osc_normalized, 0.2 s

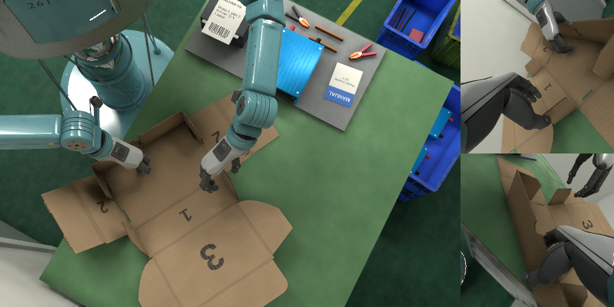R 394 -28 25, -10 -15 -98, 70 69 -18, 59, tips 16 11 124, 21 88 125, 4 84 125. L 540 167 113, 32 1 -95, -17 98 -5, 43, tips 15 -18 124, 21 -76 126, 4 -76 125. Base. Camera 754 96 1408, -19 8 -98, 40 92 0

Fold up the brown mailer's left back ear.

[0.000, 0.000, 0.000, 0.000, 0.000, 0.000, -0.21, 0.000, 0.000, 0.000, 0.000, 0.000, 0.000, 0.000, 0.000, 0.000, 0.059, 0.033, -0.160, 0.058, -0.010, -0.012, 0.09, 0.000, 0.000, 0.000, 0.000, 0.000, 0.000, 0.000, 0.000, 0.000, 0.000, 0.000, 0.000]
